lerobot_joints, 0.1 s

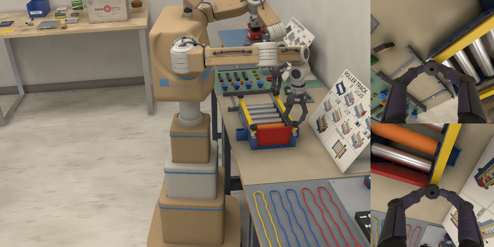R joints 94 2 -112 58 -72 14 123, 471 -134 118, 0 0 -100, 90 43 0, 26, tips 0 -21 145, 0 21 146. L joints 104 11 -126 89 -57 14 -128, 419 167 118, 0 0 -100, -43 -90 0, 25, tips 0 20 146, 0 -21 146. Torso joints 576. Base. Camera 208 -1647 995, -12 86 -50, 99 11 -5
{"right_j1.pos": 93.7, "right_j2.pos": 1.5, "right_j3.pos": -112.3, "right_j4.pos": 57.9, "right_j5.pos": -72.5, "right_j6.pos": 13.9, "right_j7.pos": 122.6, "right_grip.pos": 20, "right_thumb_x.pos": 0.0, "right_thumb_y.pos": -21.3, "right_thumb_z.pos": 145.2, "right_index_x.pos": 0.0, "right_index_y.pos": 21.0, "right_index_z.pos": 145.8, "left_j1.pos": 104.3, "left_j2.pos": 11.0, "left_j3.pos": -126.1, "left_j4.pos": 88.8, "left_j5.pos": -56.9, "left_j6.pos": 13.7, "left_j7.pos": -127.9, "left_grip.pos": 20, "left_thumb_x.pos": 0.0, "left_thumb_y.pos": 20.3, "left_thumb_z.pos": 145.7, "left_index_x.pos": 0.0, "left_index_y.pos": -21.4, "left_index_z.pos": 146.4, "t1.pos": 575.6, "forward.pos": 0.0, "left.pos": 0.0, "turn_left.pos": 0.0}

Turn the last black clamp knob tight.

{"right_j1.pos": 92.3, "right_j2.pos": 1.6, "right_j3.pos": -109.7, "right_j4.pos": 56.4, "right_j5.pos": -74.4, "right_j6.pos": 11.9, "right_j7.pos": 146.2, "right_grip.pos": 10, "right_thumb_x.pos": 0.0, "right_thumb_y.pos": -22.3, "right_thumb_z.pos": 145.2, "right_index_x.pos": 0.0, "right_index_y.pos": 22.0, "right_index_z.pos": 145.8, "left_j1.pos": 105.9, "left_j2.pos": 9.8, "left_j3.pos": -129.6, "left_j4.pos": 89.3, "left_j5.pos": -53.2, "left_j6.pos": 15.2, "left_j7.pos": -152.4, "left_grip.pos": 10, "left_thumb_x.pos": 0.0, "left_thumb_y.pos": 21.3, "left_thumb_z.pos": 145.7, "left_index_x.pos": 0.0, "left_index_y.pos": -22.4, "left_index_z.pos": 146.4, "t1.pos": 577.1, "forward.pos": 0.0, "left.pos": 0.0, "turn_left.pos": 0.0}
